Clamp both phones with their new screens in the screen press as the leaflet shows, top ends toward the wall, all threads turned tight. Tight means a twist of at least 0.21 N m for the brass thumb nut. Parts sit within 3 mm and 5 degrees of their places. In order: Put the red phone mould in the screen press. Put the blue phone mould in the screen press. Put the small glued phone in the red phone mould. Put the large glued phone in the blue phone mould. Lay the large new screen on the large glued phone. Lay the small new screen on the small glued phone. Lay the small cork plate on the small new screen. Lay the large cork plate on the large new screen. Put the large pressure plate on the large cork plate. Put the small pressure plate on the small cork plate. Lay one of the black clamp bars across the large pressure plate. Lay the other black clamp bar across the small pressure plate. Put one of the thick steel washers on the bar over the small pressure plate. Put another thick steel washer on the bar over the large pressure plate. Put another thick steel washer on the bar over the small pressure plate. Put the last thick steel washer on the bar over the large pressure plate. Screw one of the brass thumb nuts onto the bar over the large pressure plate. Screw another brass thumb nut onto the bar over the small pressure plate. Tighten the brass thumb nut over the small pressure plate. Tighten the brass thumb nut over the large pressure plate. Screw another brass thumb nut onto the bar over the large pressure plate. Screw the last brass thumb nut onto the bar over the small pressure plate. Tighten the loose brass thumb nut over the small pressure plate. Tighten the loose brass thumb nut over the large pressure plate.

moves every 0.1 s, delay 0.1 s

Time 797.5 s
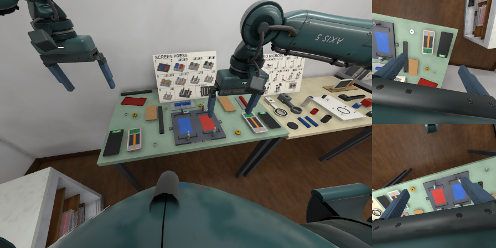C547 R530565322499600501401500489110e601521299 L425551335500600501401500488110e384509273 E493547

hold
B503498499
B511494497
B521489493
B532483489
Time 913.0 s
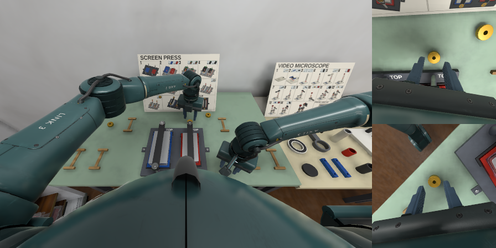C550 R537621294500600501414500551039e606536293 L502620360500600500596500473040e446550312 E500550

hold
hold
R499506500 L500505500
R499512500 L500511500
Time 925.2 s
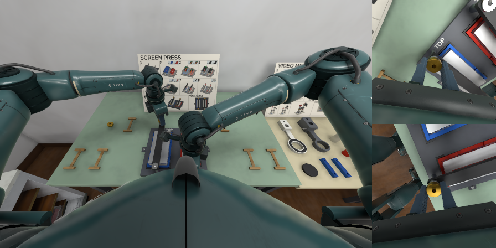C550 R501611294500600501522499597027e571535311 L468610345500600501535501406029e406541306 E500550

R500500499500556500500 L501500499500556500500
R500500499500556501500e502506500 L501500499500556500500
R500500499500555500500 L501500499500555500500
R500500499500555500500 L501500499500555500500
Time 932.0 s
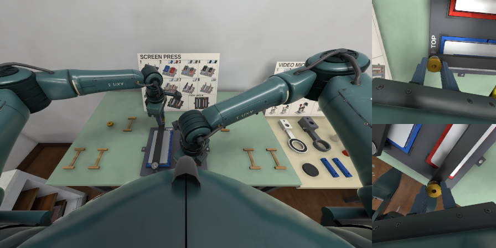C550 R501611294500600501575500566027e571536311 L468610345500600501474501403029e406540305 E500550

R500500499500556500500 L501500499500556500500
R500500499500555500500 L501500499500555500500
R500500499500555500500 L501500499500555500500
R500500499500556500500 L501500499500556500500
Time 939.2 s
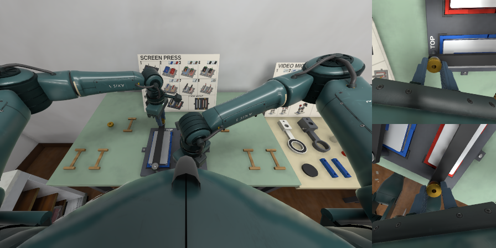C550 R501612294500600501582500557028e571537311 L469611345500600501465501406027e406541305 E500550

R500500499500555500500 L501500499500556500500
R500500499500555500500 L501500499500555500500e500496500
R500500499500555501500 L501500499500555500500
R500500499500555501500 L501500499500556500500
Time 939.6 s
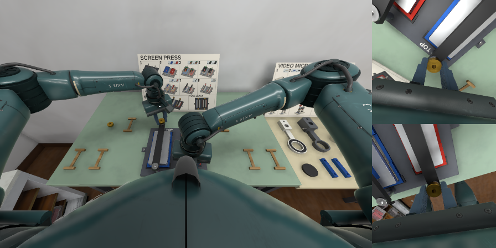C550 R501612294500600501598500479028e572540311 L469611345500600501407501462027e406541306 E500550

R500500499499554500500e501508499 L500500499500555500500
R500500499499551500510 L500500499500555500500
R500500499500531500507 L500500499500556500500
R500500500500506500500 L500500499500552500510
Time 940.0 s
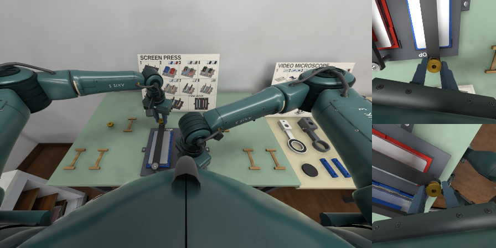C550 R501612294500600501556501417037e573544310 L468611345500600500414500551027e406541306 E500550

R500500500500478500500 L500500499500531500509
R500500500500457500500 L501500499501506500500
R500500500500447500500e497490501 L500500501501477500500
R500500500500445500500 L500500501500456500500
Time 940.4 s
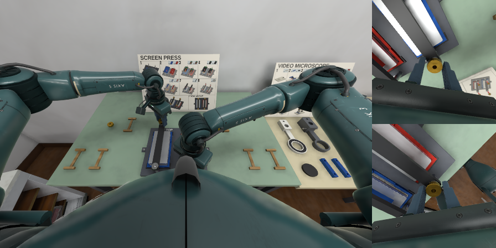C550 R501612294500600501585501447035e573543310 L469611345500600501427499568036e406541306 E500550

R500499500500446500500 L500500500500447500500e500498500
R500500500500446500500 L500500500500446500500
R500500500500446500500 L500499500500446500500
R500500500500446500500e498492501 L500500500500445500500
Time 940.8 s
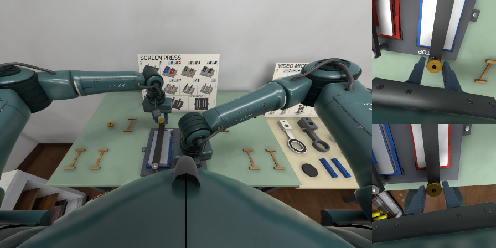C550 R501612294500600501597500525035e572540311 L469611345500600501400500498036e406541306 E500550

R500500500500445500500 L500500500500445500500
R500500500500446500500 L500500500500446499500
R500500500500446500500 L500500500500446499500
R500500500500446500500 L500500500500445500500
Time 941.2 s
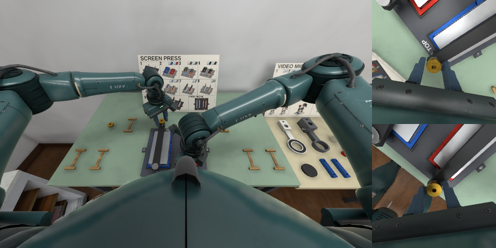C550 R501612294500600501549500587035e571537311 L469612345500600501433501426036e406542306 E500550

R500500500500446500500e497491500 L500500500500445500500e502498501
R500500500500445500500 L500500500500445500500
R500500500500446500500 L500499500500446500500
R500500500500446500500 L500500500500446500500
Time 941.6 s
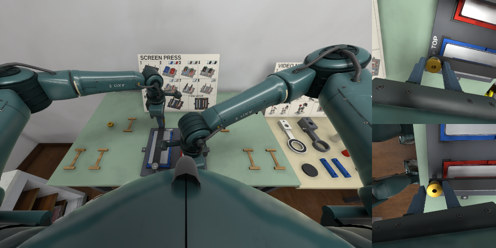C550 R501612294500600501470499595035e570533311 L469611345500600500508500400036e406541306 E500550

R500500500500445500500 L500501500500445500500
R500500500500445500500e498493500 L500500500500445500500
R500500500500446500500 L500500500500446500500
R500500500500446500500 L500500500500445500500
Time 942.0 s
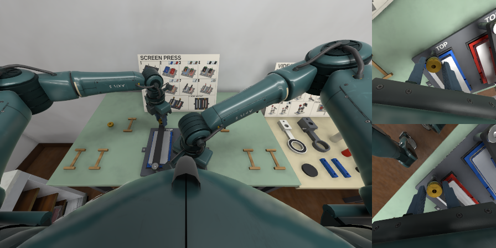C550 R501612294500600501410499544035e569532311 L469611345500600501578500438036e406542306 E500550

R500500500500446500500 L500500500500446500500
R500500500500446500500 L500500500500446500500e500497500
R500500500500446500500 L500500500500445500500
R500500500500446500500 L500500500500445500500
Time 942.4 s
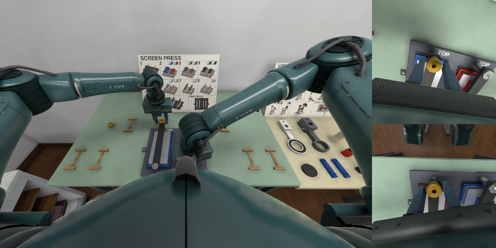C550 R501613294499600501406500466035e569530311 L469612345500600501599499514036e406542306 E500550

R500500500500445500500 L500500500500446501500
R500500500500445500500 L500500500500445501500
R500500500500446500500 L500500500500446500500
R500500500500450500485e497493499 L500500500500450500484
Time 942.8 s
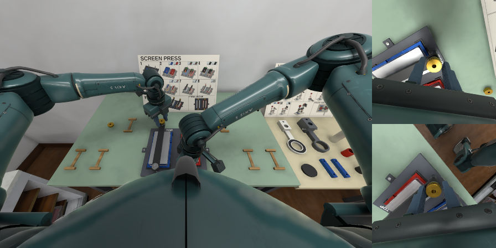C550 R501613294499600501460500408035e568529311 L469612345500600501558500581036e406543306 E500550

R500500500500469500500 L500500500500469500500e501498501
R500499500500494500500 L500500500500494500500
R500499499500523500500 L500500500500522500500
R500499499500544500500 L500500500500544500500
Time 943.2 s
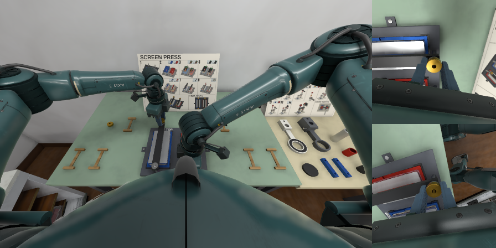C550 R501611294499600501490501401027e568526311 L469611345500600501531499595029e406541306 E500550

R500500499500553500491 L500500500500553500500
R500500499500555500500 L500500500500555500500
R500500499500555500500 L500500500500555500500
R500500500500551500500e499502500 L500500500500551500500
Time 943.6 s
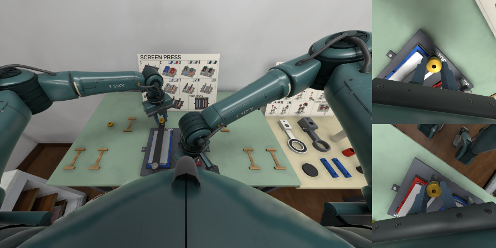C550 R501611294499600501423500436027e568528311 L469611345500600501589500546029e406541306 E500550

R500500500500532500500 L500500500500532500500
R500500500500512500500
L500499500500502500500
hold
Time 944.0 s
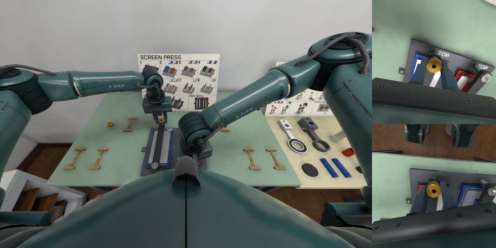C550 R501611294500600501405500470027e568529311 L469611345500600501600500510029e406542306 E500550

hold
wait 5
R500500500500522500500 L501499500500522500500
R500500500500544500500 L501499500500545500500e500496500
R500500500500553500500 L501499500500554500500
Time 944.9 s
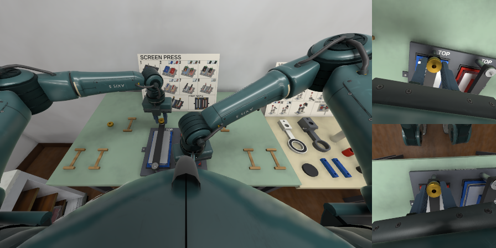C550 R501611294500600501400500492027e569529311 L469611345500600501599500487029e406542306 E500550

R500500500500554500500 L501499500500554500500
R500500500500554500500 L501499500500554500500
R500500500500554501500e503503500 L501499500500554500500
R500500500500554501500 L501499500500555500500
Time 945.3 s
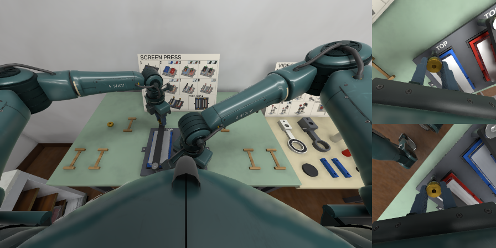C550 R501612294500600501425499566027e569532311 L469611345500600501559500419029e406541306 E500550

R500500499500554501500 L501499500500555500500
R500500499500554501500 L501499499500555500500
R500500499500555501500e503503500 L501499499500555500500
R500500499500554501500 L501499499500555500500
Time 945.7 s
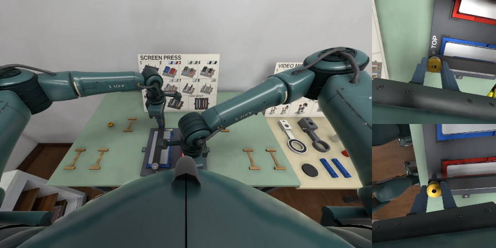C550 R501612294500600501495499600027e570535311 L468611345500600501482501402029e406541305 E500550

R500500499500554500500 L501499499500555500500
R500500499500554500500 L501499499500554500500
R500500499500554501500e502505499 L501499499500555500500
R500499499500554501500 L501499499500555500500e501496501
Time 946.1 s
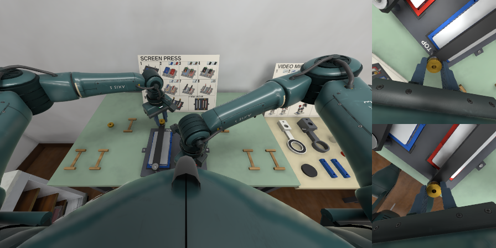C550 R501613294500600501569499572027e571538311 L469612345500600500416500445029e406542306 E500550

R500499499500551500500 L500499500500552500500
R500499499500539500500 L500499500500540500500
R500500500500492500500 L500500499500492500500
hold
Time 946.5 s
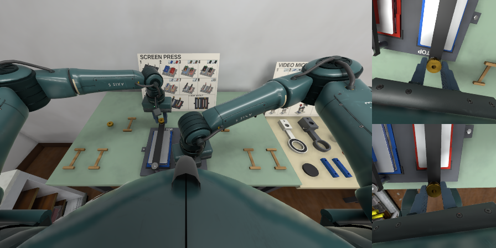C550 R501611294500600501598500521027e572539311 L469610345500600500400500502029e406539306 E500550

hold
hold
L500500500
R500500500500503500500 L500500500500500500513
R500500500500519500500
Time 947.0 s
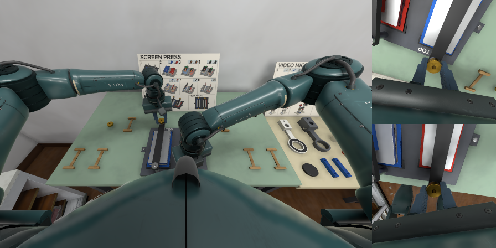C550 R501611294500600501593500537027e572538311 L469611345500600501401500484027e406540306 E500550

R500500500500537500500
R500500500500546500500e501503500
R500500500500546500500
R500500500500492500500
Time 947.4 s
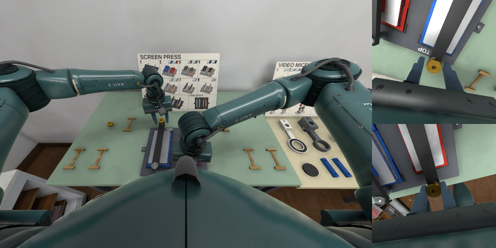C550 R501611294500600501599500486028e572539311 L469610345500600501401500484040e406539306 E500550

R500500500500474500490
R500500500500489500490
R500500500500500500490
hold
R500500500500500500513
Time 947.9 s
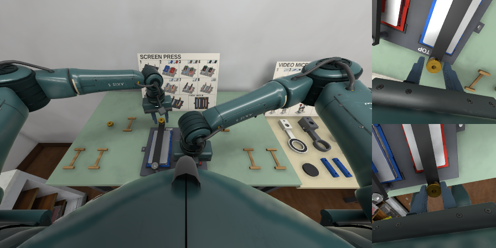C550 R501611294500600501600500501027e572539311 L469610345500600501401500484040e406539306 E500550

hold
hold
hold
R500498500 L500499500
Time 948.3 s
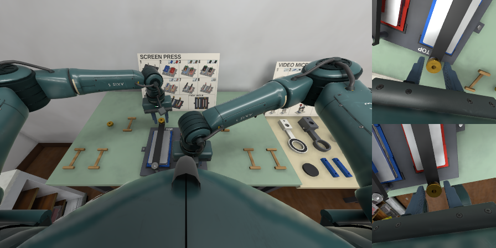C550 R501611294500600501600500501040e572539311 L469610345500600501401500484040e406540306 E500550

R500491500 L500491500
R501481502500499500500 L498481500500499500500
R504471510500496500500 L489471502500493500500
R507467520500492500500 L478468504500485500500
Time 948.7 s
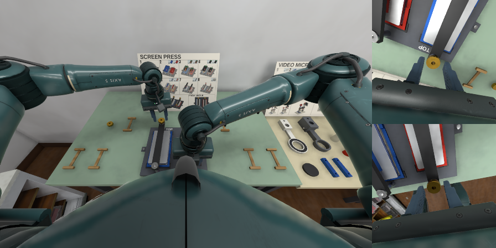C550 R502603296500600501600500504040e574535310 L467603345500600501402500480040e404536305 E500550

R511479533500487500500 L464481505500476500500
R514494543500484500500 L454498506500470500500
R515507546500483499500 L451511507499468500500
R516513546500483499500 L452516507499468500500
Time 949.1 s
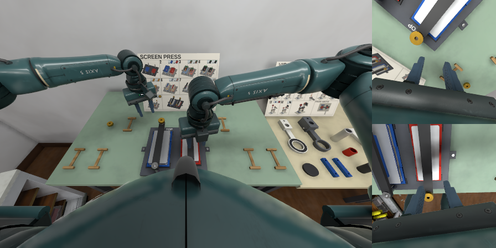C550 R507599313500600501597500525040e581533308 L449600348500600500418500442040e393535298 E500550

R516515546500483500500 L453518507500468500500e480504484
R516516546500482500500 L452518507500468500500
R515516546500482500500 L452517507500469500500
R515516546501483500500 L452518507500469501500
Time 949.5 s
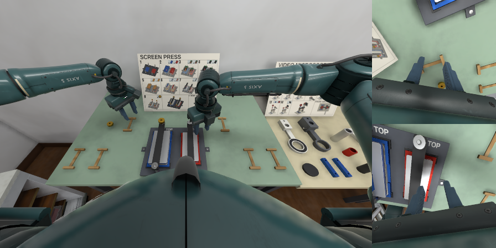C550 R514605330500600500589500546040e584536307 L431606351501600500449500414040e387537293 E500550

R515516546501483500500 L452518508500469501500
R516515546500482500500 L453517507500469500500
R515515546500482500500 L453517507501469500500
R515515546501482500500 L455516507501470501500
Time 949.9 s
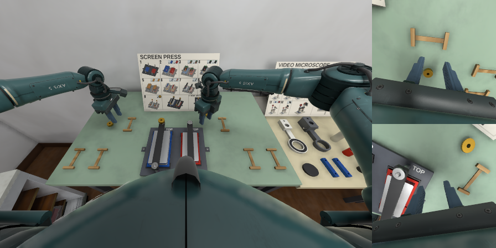C550 R522612353500600500572500570040e580542308 L407615354501600500500500400040e381541286 E500550

R514515545501483500500 L465513506500477501500
R514514544501484500500 L476509504500485500500
R511511534501487500500 L488505502500492500500
R507508523501491500500
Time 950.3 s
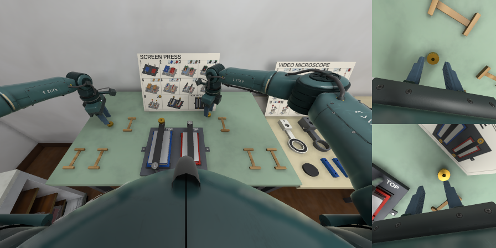C550 R528618369500600500556500583040e573546310 L396619356501600500525500403040e380543285 E500550

R502504512501495500500
hold
hold
hold
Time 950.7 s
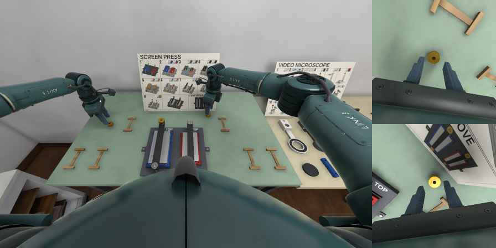C550 R529619373500600501550499586040e568548311 L396619356500600500526500403040e380544285 E500550

hold
hold
hold
L501501500
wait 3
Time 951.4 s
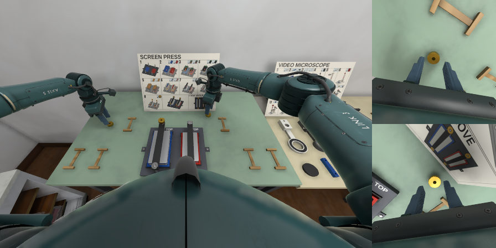C550 R529619373500600501550499586040e568548311 L396620356500600500526500403040e380544286 E500550

R501505500 L499505500
R501512501 L499511500
R501518501 L500517500
R500520501 L500519501
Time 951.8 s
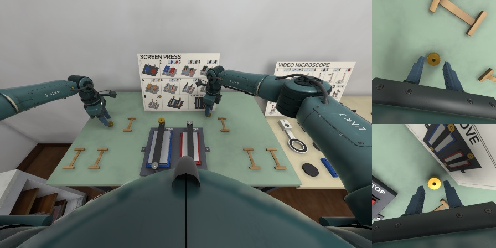C550 R529623373500600501550499586040e567550311 L396623356500600500526500403040e380545286 E500550

R500516500 L500515500
R500510500500500501500 L500509500501500501500
R500505500 L500505500
L500502500
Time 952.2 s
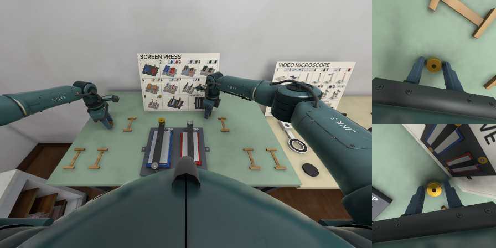C550 R529629373499600501550500586040e565553311 L396629356499600501526501403040e382547287 E500550

R500500500
hold
R501499500500500500483 L500499500500500499483
hold
R500500500
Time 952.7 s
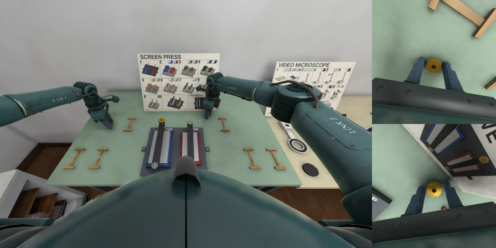C550 R529629373499600501550500586040e565554310 L396629356500600501525501403035e382548287 E500550

hold
R499499500 L500499500
R499491499 L501490499500499501493e498493499
R497481497500497500493 L505480496500497500504e495488497
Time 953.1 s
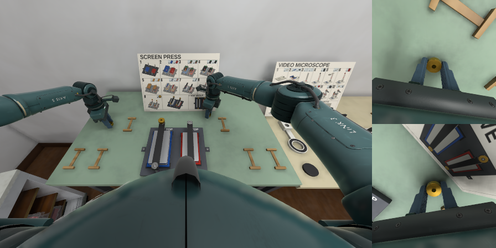C550 R529629373499600501550500586029e565553310 L396629356500600501526501403029e382548287 E500550

R490472489500488500504 L516474486500489500500e490483490
R481468481500479500500 L527474476500480500500e487485486
R474470474500472499500e509479500 L535478469500474500500
R471475470499468499500 L539485466499472499500
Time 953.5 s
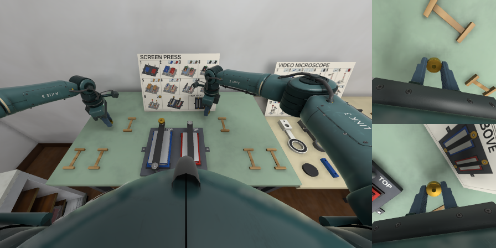C550 R524618369499600501535499594029e570547311 L403619351500600501541502409029e378541283 E500550

R469479468499466500500 L541489465499470499500
R469484468499466500500 L541492465499470500500
R470486470500466500500 L541492465500470500500
R471489471500468500500 L541491465500470500500
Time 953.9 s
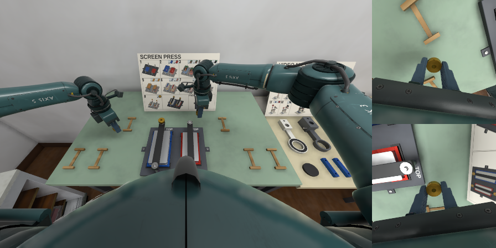C550 R511609356500600501486499599029e570541311 L420613336499600501575501434029e375539279 E500550

R479496479500477501500 L540491465500470499500
R487503487499486501500 L541492464499469499500
R494505494499494500500 L541492465499470500500
L542492465499470500500
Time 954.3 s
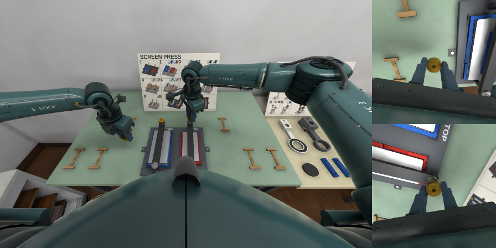C550 R502607346500600501452499588029e568540312 L437610320500600501596500473029e375538280 E500550

L542492465500470500500
L541492465500469500500e521497525
L541494465500469499500
L538497467500471499500
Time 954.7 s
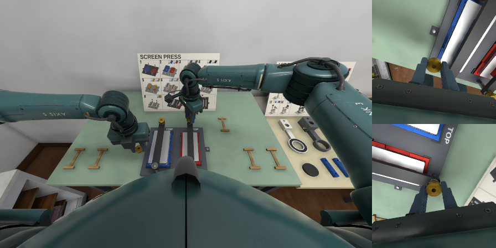C550 R501608346500600500451500587029e567540312 L457606303499600501597500523029e386538292 E500550

L529503475500478500500
L518507484499486500500
L509506492499493500500
hold
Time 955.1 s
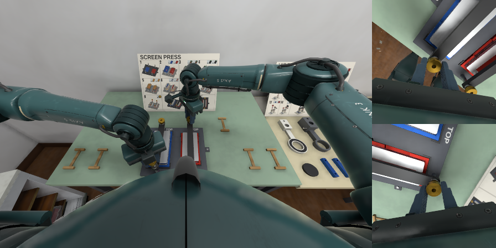C550 R501608346500600500451500587029e567540312 L468607294499600501588500548029e394541298 E500550

hold
hold
hold
R501502500 L500501501
R502503500 L499502501
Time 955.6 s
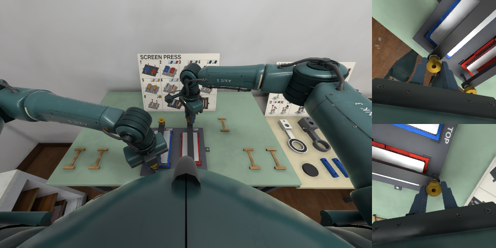C550 R501608346500600500451500587029e567540312 L468608293499600501587500549029e394542299 E500550

R501504500 L499503501
R500504500 L500503500
R500503500 L500503500
R500502500 L500502500
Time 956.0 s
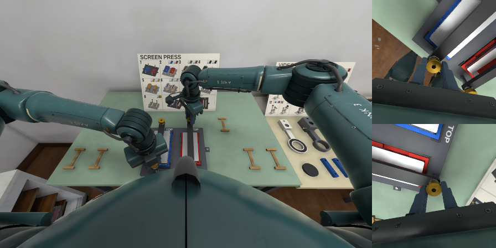C550 R502609346500600501451500587029e567541312 L468609294499600501587500549029e394542299 E500550

hold
hold
R501502500500521500490 L500501499500522499490
R501502500500542500500 L500501499500544499500e501495500
R500502500500550500500 L500501499500552500500
